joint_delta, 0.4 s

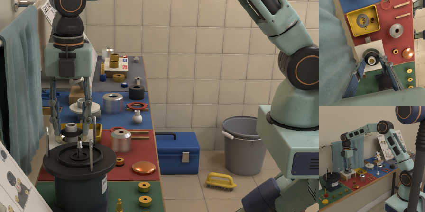R joints 3 35 20 82 -13 65 -71, 582 99 90, 0 0 -100, -100 0 0, 48. Torso joints 218. Base. Camera 466 1103 521, -7 -93 -36, -100 7 3

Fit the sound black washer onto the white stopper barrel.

R498515497508496480502487
